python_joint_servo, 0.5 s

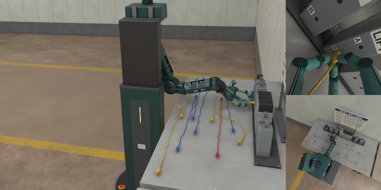R joints 95 16 91 40 -72 33, 113 -583 46, 2 -91 -41, -86 -22 46, 16, tips 0 -17 152, 15 9 152, -13 8 151. Torso joints 663. Base. Camera -1704 -534 874, 87 29 -40, 30 -95 -4
arm.servo_j([1.653, 0.278, 1.592, 0.698, -1.254, 0.579])
arm.gripper.move(0.016)
arm.move_thumb(0.000, -0.017, 0.152)
arm.move_index(0.015, 0.009, 0.152)
arm.move_middle(-0.013, 0.008, 0.151)
torso.move(0.663)
base.move(0.000, 0.000, 0.000)

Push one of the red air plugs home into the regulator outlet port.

arm.servo_j([1.670, 0.202, 1.798, 0.705, -1.384, 0.628])
arm.gripper.move(0.030)
arm.move_thumb(0.000, -0.024, 0.153)
arm.move_index(0.020, 0.011, 0.152)
arm.move_middle(-0.021, 0.013, 0.153)
